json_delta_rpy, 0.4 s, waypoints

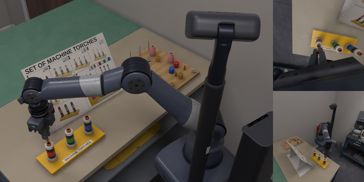R 367 523 166, 0 0 -100, 67 -75 0, 8. Base. Camera -514 693 1147, 62 -40 -67, -54 -84 0

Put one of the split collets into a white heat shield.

{"arm": {"position": {"x": 0.9, "y": -1.1, "z": -3.3}, "grip": 0.00}, "base": {"forward": 0.0, "left": -0.1, "turn_left": 0.0}}
